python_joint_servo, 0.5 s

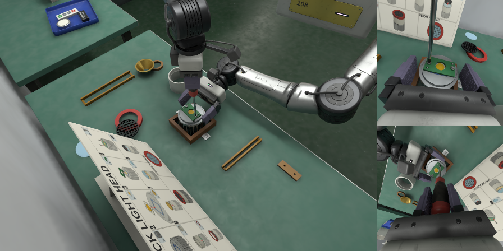R joints 110 35 -105 92 106 -86 112, 561 -175 1058, 0 -1 -100, 84 54 0, 33. L joints 66 -7 -98 85 -9 -83 -85, 541 -196 893, 95 -17 -26, -18 -98 0, 94. Torso joints 281. Base. Camera 940 120 1537, -43 -37 -82, -57 82 -7
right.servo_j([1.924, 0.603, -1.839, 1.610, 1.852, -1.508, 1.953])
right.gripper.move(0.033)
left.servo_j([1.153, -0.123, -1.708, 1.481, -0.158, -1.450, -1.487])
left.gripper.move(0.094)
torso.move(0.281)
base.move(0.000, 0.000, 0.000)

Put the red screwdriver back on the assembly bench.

right.servo_j([1.900, 0.565, -1.782, 1.550, 1.931, -1.537, 1.858])
right.gripper.move(0.000)
left.servo_j([1.225, 0.040, -1.677, 1.895, -0.103, -1.555, -1.575])
left.gripper.move(0.054)
